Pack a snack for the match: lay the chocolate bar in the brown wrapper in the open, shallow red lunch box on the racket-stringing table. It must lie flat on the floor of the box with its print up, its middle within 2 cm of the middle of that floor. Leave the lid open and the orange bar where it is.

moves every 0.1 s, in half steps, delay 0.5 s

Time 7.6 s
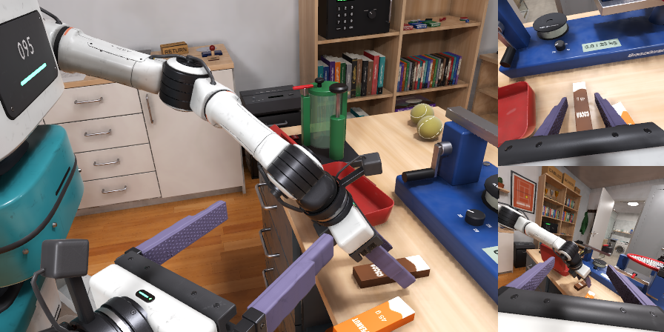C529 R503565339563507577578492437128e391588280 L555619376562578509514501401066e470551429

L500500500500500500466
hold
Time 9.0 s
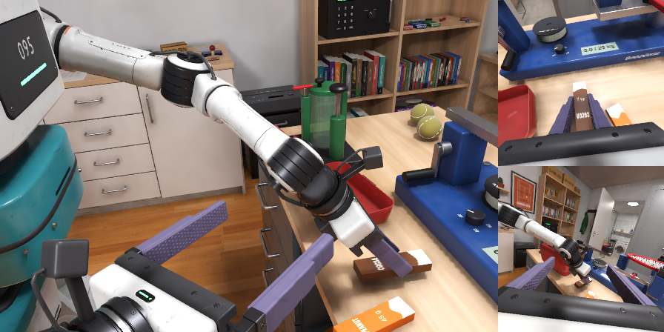C529 R503565339563507577578492437128e391588280 L555616376563577507511500401034e470549431

L517468538500536500500
L509478548500536500500
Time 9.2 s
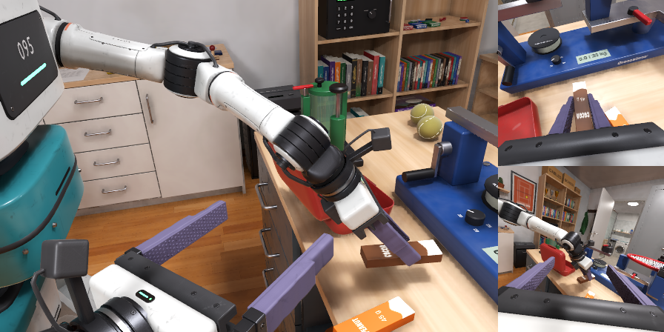C529 R503565339563507577578492437128e391588280 L558610375563578502503501400034e471546433

L501486551500536500500
L493492554500536500500
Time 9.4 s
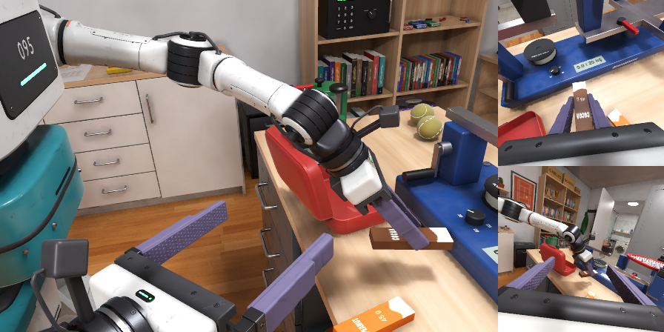C529 R503565339563507577578492437128e391588280 L562603377562578491486500401034e472543439

L486498556500536500500
L480504560500536500500
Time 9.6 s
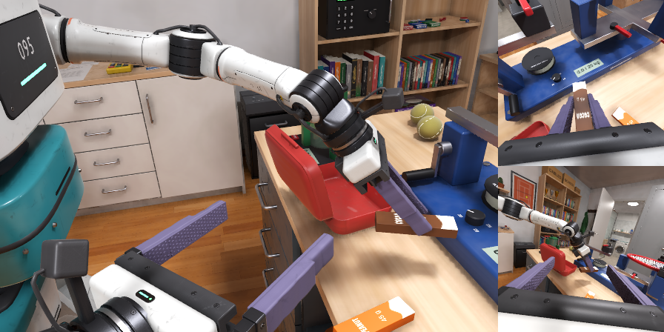C529 R503565339563507577578492437128e391588280 L564600380561578485476500403034e472540445

L475508560500536500500
L469512560500536500500
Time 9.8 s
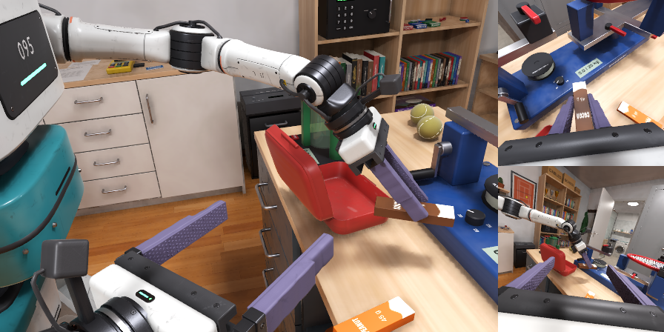C529 R503565339563507577578492437128e391588280 L565598385558578476463500407034e471540452

L466516561500536500500
L463518564502536501500
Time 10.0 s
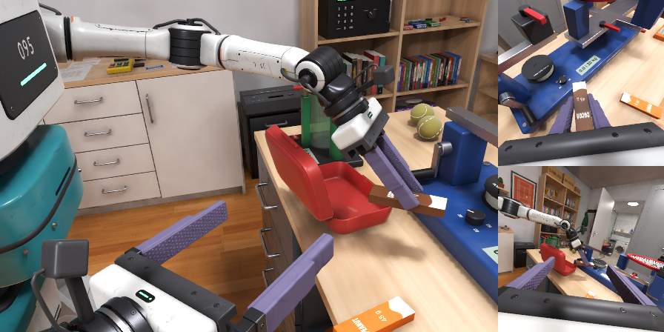C529 R503565339563507577578492437128e391588280 L564596392554578467448500415034e470540459

L462520565502536501500
L461520564500536500500
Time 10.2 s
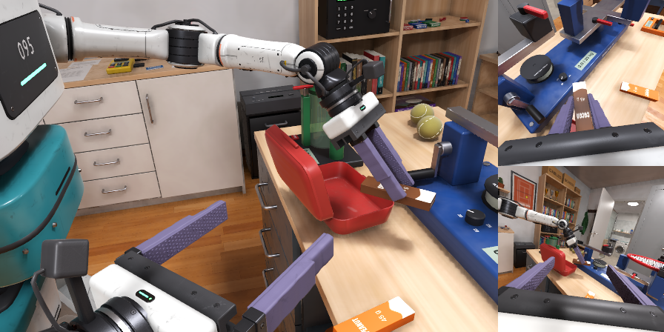C529 R503565339563507577578492437128e391588280 L563597397550578462440500420034e467541465

L460520561500534500500
L464516556500530500500
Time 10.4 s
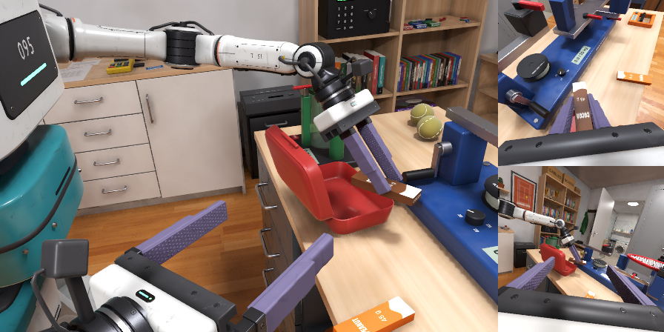C529 R503565339563507577578492437128e391588280 L558598405543577454427500432034e464542471

L471514546502524501500
L478510534502518501500
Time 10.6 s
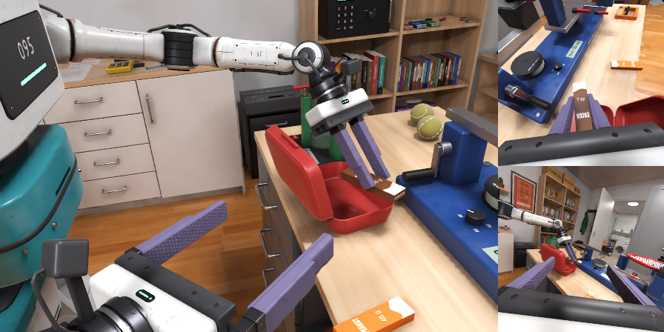C529 R503565339563507577578492437128e391588280 L554600412536578449419500442034e461544475

L490506518
L498502506
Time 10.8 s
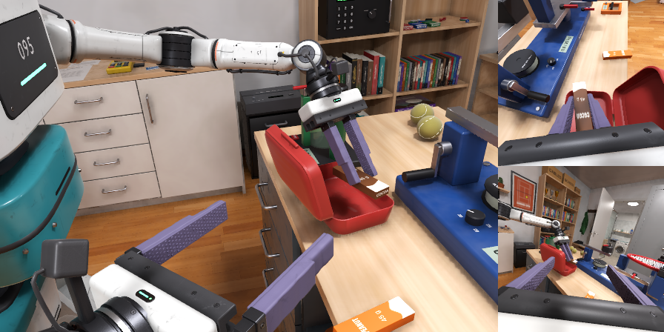C529 R503565339563507577578492437128e391588280 L550603419529577444412500453034e459546478

hold
hold
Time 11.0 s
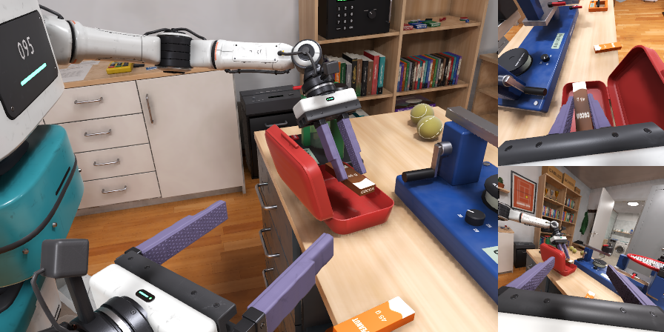C529 R503565339563507577578492437128e391588280 L546604425523577441407500463034e457547480

L499520502501502498500
L499538502
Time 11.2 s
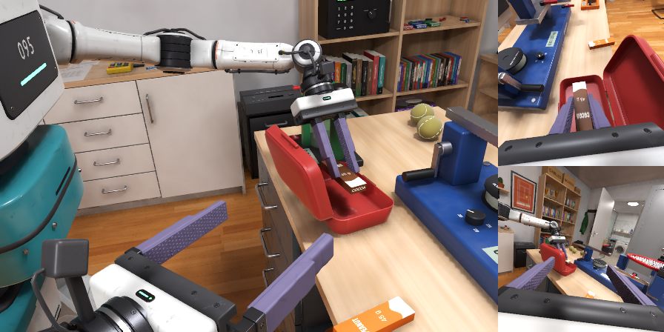C529 R503565339563507577578492437128e391588280 L544605428520578440405499468034e457547480

L500546500
L500544500498500499500
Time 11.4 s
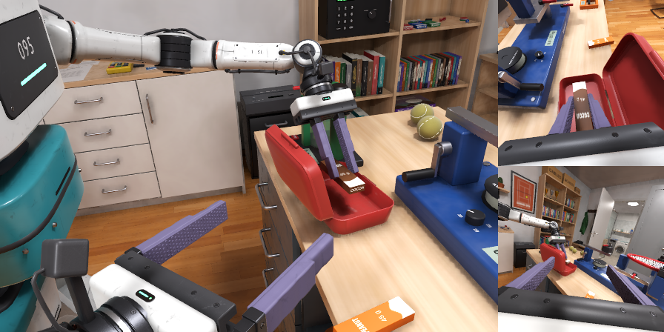C529 R503565339563507577578492437128e391588280 L544605428519578440405499468034e457547480

L500538500
L500532500
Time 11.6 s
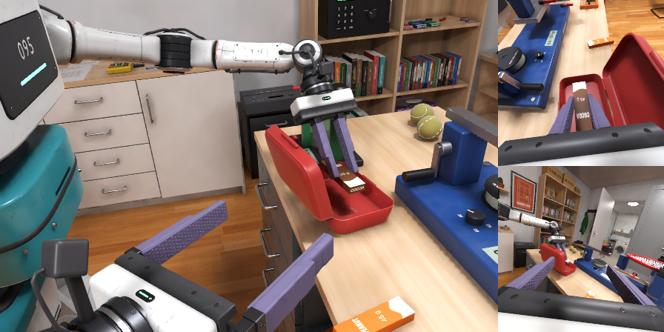C529 R503565339563507577578492437128e391588280 L544605428519578440405500468034e457547480

L500522500
L500514500
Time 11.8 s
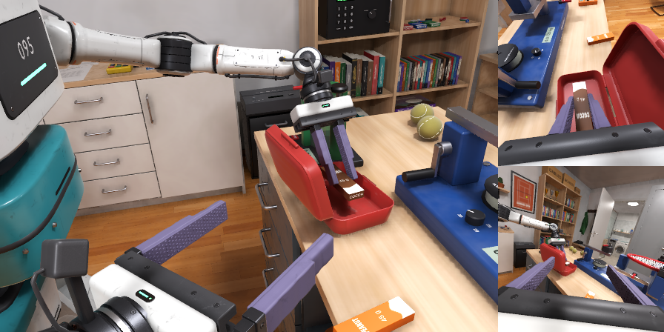C529 R503565339563507577578492437128e391588280 L544610429519578440405500469034e457549479

L500508500
hold
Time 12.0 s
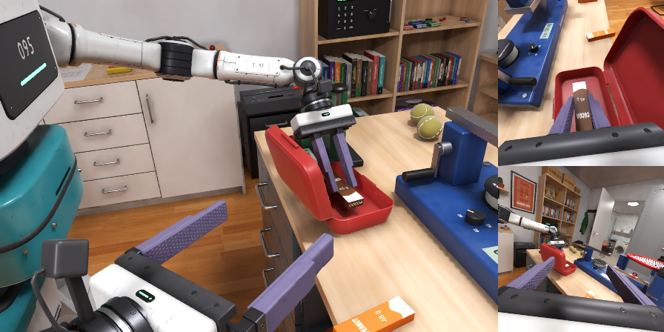C529 R503565339563507577578492437128e391588280 L544615429519578440405500469034e457551478

hold
hold
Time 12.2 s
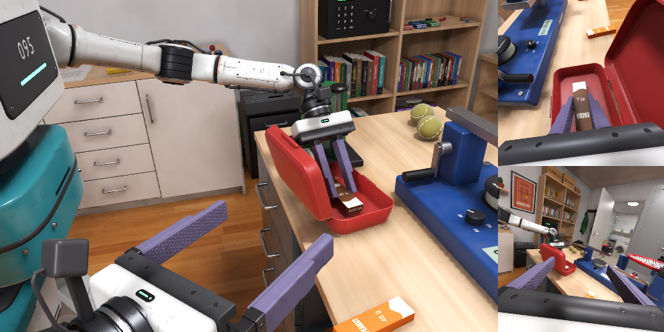C529 R503565339563507577578492437128e391588280 L544618428520577440405500469034e457552477

L499500502500500500518
hold
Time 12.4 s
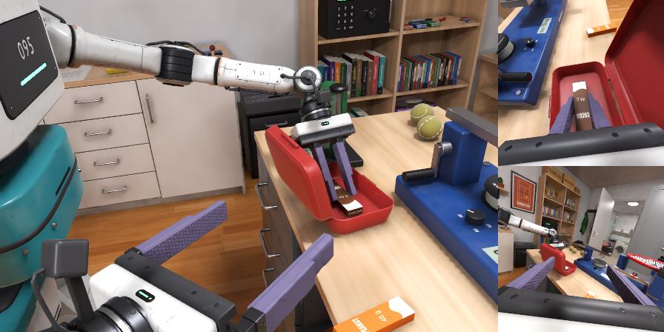C529 R503565339563507577578492437128e391588280 L544620429520577440405500469034e457553476

hold
hold
L500496500
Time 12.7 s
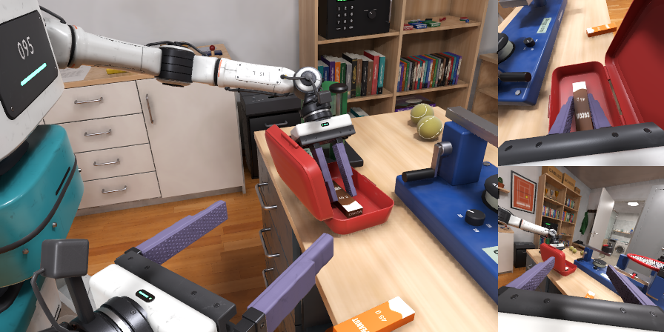C529 R503565339563507577578492437128e391588280 L544620428520577440405500469034e457553476

L501482498
L504466495
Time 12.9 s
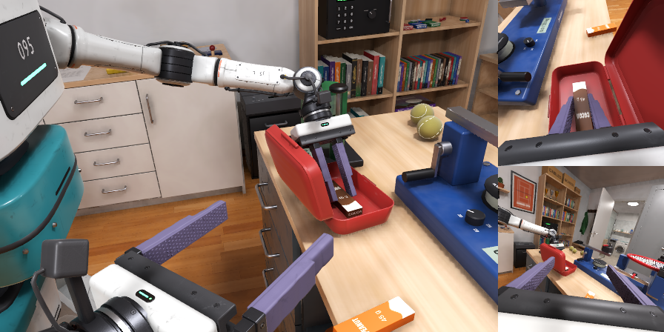C529 R503565339563507577578492437128e391588280 L544620428520577440405500469034e457553476

L502446491
L502430489
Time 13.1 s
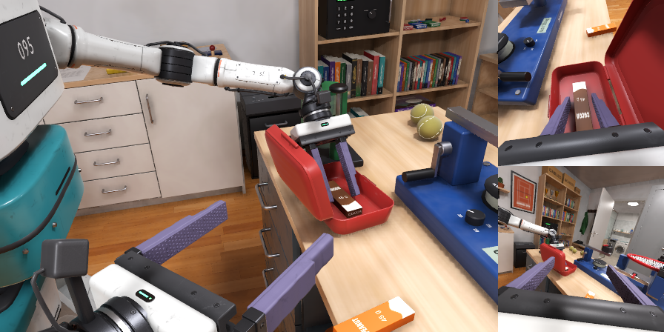C529 R503565339563507577578492437128e391588280 L544620428520577440405500469052e457553476

L502416494
L502410501
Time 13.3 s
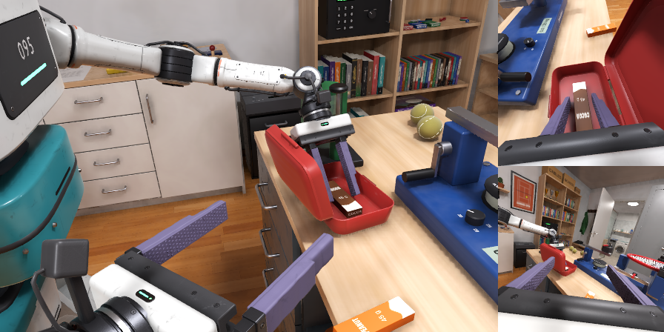C529 R503565339563507577578492437128e391588280 L544619428520577440405500469052e457553476

L498410514
L495414524500500500540
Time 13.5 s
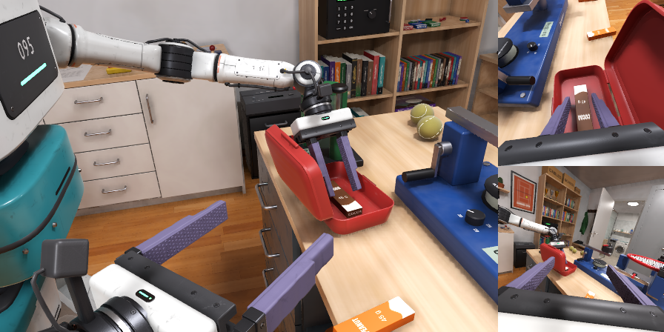C529 R503565339563507577578492437128e391588280 L544615428520577440405500469052e457552477

L494426532500500500540
L493438536500500500540
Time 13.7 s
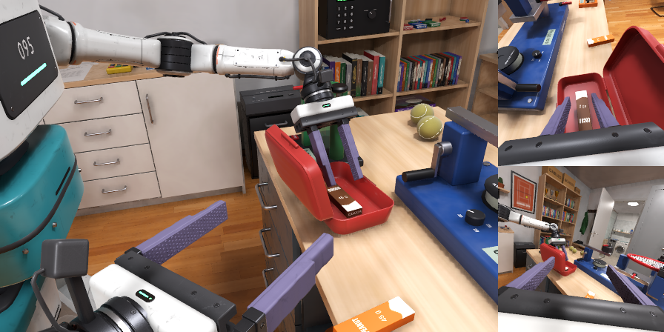C529 R503565339563507577578492437128e391588280 L544606427520578440405500469052e457549479

L494452532499500502540
L495462524499502502540
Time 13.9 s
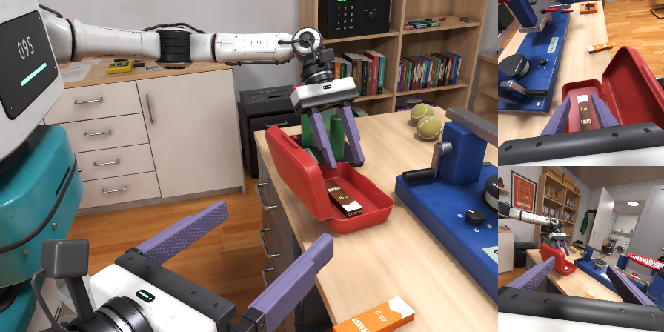C529 R503565339563507577578492437128e391588280 L545596427520578440405501469052e457544481

L497480513500502500524
hold
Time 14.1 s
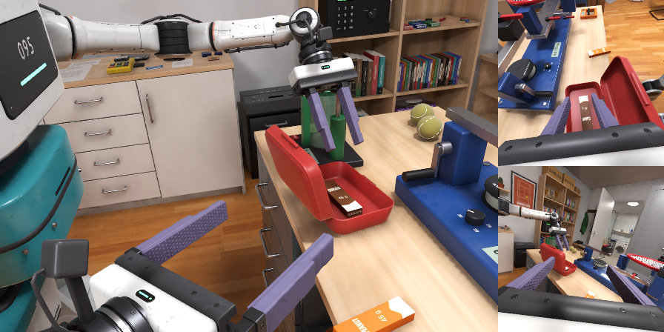C529 R503565339563507577578492437128e391588280 L544587431520578440405501469054e457540483

hold
hold
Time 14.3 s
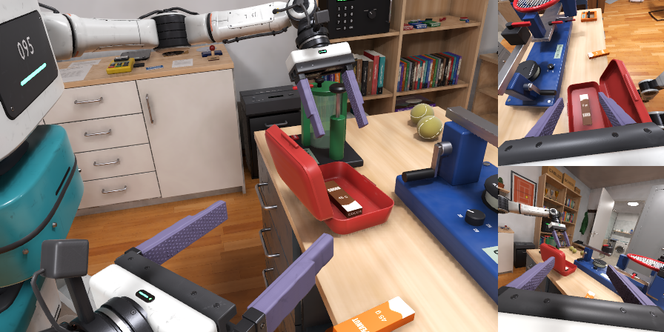C529 R503565339563507577578492437128e391588280 L543581435520578440405501469097e456537485

hold
hold
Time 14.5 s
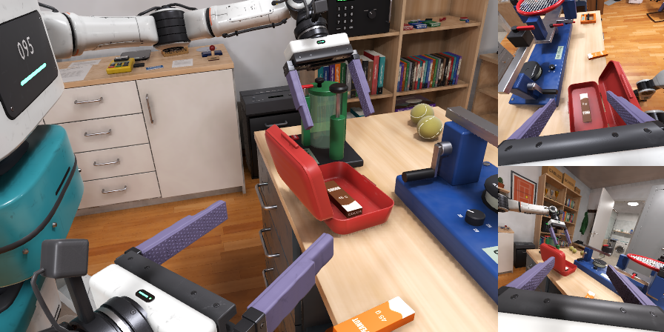C529 R503565339563507577578492437128e391588280 L543577437520578440405500469128e455535486

hold
hold
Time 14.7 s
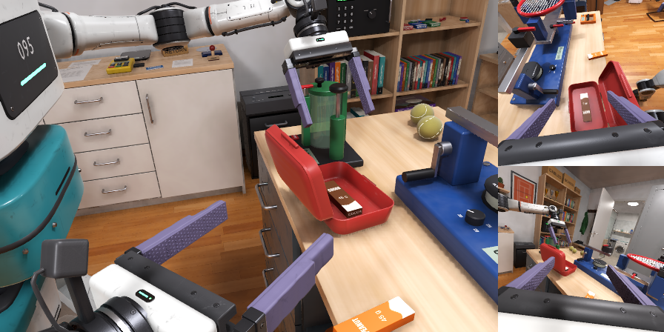C529 R503565339563507577578492437128e391588280 L543577437520578440405501469128e455535486

hold
hold
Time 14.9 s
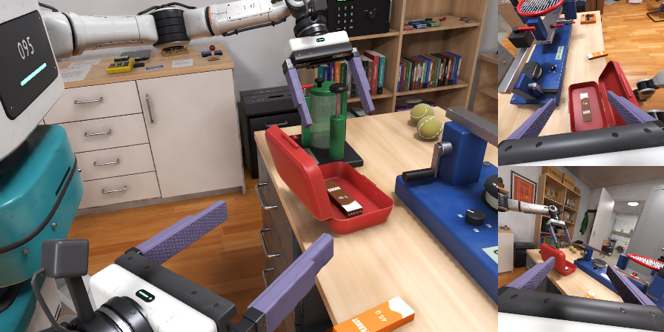C529 R503565339563507577578492437128e391588280 L543577437520578440405501469128e455535486

hold
hold
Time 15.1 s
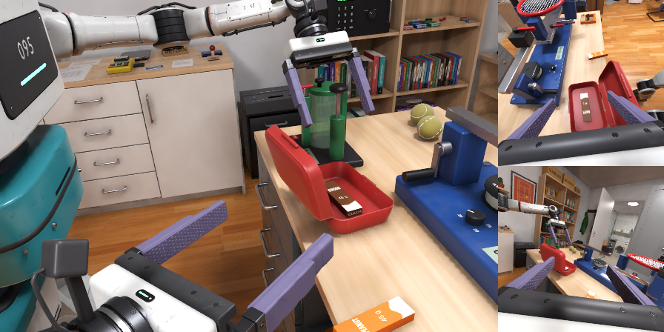C529 R503565339563507577578492437128e391588280 L543577437520578440405501469128e455535486

hold
hold
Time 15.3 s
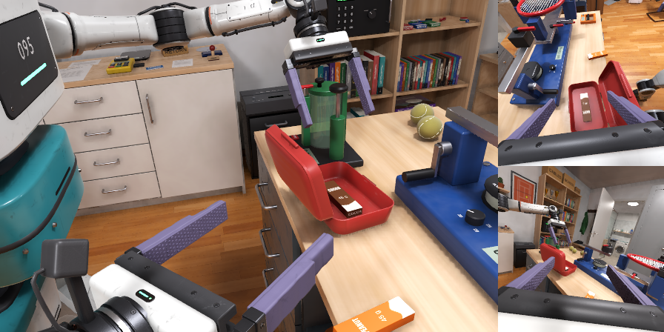C529 R503565339563507577578492437128e391588280 L543577437520578440405501469128e455535486

done
